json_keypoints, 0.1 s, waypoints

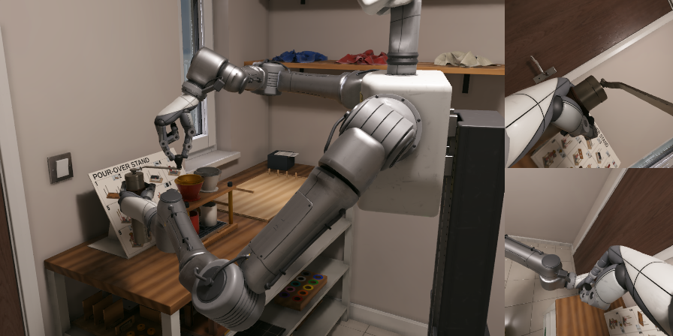R 571 59 1271, -8 0 -100, 76 64 -6, 7, tips 16 34 134, 17 65 135, 7 48 68, -11 47 60. L 716 1 1163, 33 -93 18, -93 -35 -10, 0, tips 18 -41 121, 22 -46 100, 6 -33 91, -9 -28 80. Base. Camera 35 1105 1564, 30 -91 -27, -95 -31 -1
{"right": {"points": [581.2, 58.4, 1391.1, 560.8, 50.1, 1272.3, 581.4, 67.4, 1270.7], "thumb": [15.8, 33.6, 133.7], "index": [16.9, 65.1, 134.8], "middle": [7.3, 48.3, 67.7], "ring": [-10.6, 46.9, 60.2]}, "left": {"points": [676.5, 112.6, 1141.4, 706.9, -2.1, 1162.0, 725.6, 4.9, 1164.0], "thumb": [18.2, -41.1, 120.9], "index": [22.2, -45.8, 99.5], "middle": [5.9, -32.7, 91.4], "ring": [-9.0, -27.8, 80.4]}, "base": [0.0, 0.0, 0.000]}

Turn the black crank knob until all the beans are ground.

{"right": {"points": [669.3, 178.5, 1383.9, 651.3, 173.8, 1264.9, 666.6, 186.6, 1263.8], "thumb": [16.2, 51.8, 127.9], "index": [19.1, 51.0, 129.9], "middle": [7.2, 47.9, 68.3], "ring": [-10.6, 46.2, 60.6]}, "left": {"points": [674.3, 111.9, 1143.8, 706.0, -2.8, 1162.1, 724.6, 4.4, 1164.1], "thumb": [28.2, -87.3, 96.6], "index": [21.5, -47.5, 56.5], "middle": [4.9, -43.6, 55.9], "ring": [-8.8, -44.7, 51.4]}, "base": [0.0, 0.6, 0.000]}
